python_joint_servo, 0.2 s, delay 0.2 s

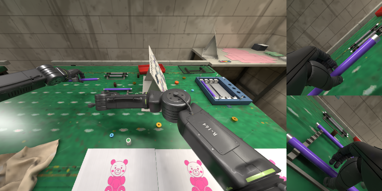R joints 85 -13 -99 69 35 -78 92, 564 188 25, 25 0 -97, 97 2 25, 27, tips 12 19 104, 20 59 105, 5 60 105, -9 34 56, -18 33 50. L joints 116 64 -124 90 60 -29 49, 655 391 130, 37 0 -93, -93 -2 -37, 9, tips 14 -31 104, 18 -53 104, 3 -53 103, -8 -34 56, -18 -33 50. Torso joints 590. Base. Head 0 42. Camera 138 2 467, 74 0 -67, 0 -100 0
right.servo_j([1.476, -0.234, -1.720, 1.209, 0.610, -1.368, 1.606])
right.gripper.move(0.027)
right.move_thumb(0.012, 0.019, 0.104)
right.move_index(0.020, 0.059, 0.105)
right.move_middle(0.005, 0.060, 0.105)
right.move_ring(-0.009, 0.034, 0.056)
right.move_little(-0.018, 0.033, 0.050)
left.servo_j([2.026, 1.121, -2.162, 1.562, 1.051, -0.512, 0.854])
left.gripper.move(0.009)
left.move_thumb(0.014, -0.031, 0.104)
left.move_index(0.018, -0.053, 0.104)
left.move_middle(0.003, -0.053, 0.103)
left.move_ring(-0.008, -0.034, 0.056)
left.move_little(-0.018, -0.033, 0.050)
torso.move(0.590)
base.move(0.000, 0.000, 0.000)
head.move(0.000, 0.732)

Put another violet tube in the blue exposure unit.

right.servo_j([1.459, -0.234, -1.714, 1.205, 0.591, -1.369, 1.602])
right.gripper.move(0.026)
right.move_thumb(0.012, 0.023, 0.105)
right.move_index(0.019, 0.057, 0.106)
right.move_middle(0.004, 0.057, 0.105)
left.servo_j([2.024, 1.121, -2.162, 1.562, 1.048, -0.511, 0.857])
left.gripper.move(0.000)
left.move_thumb(0.015, -0.049, 0.096)
left.move_index(0.018, -0.044, 0.101)
left.move_middle(0.004, -0.045, 0.099)
left.move_ring(-0.008, -0.034, 0.055)
left.move_little(-0.017, -0.032, 0.050)
torso.move(0.592)
head.move(-0.002, 0.732)
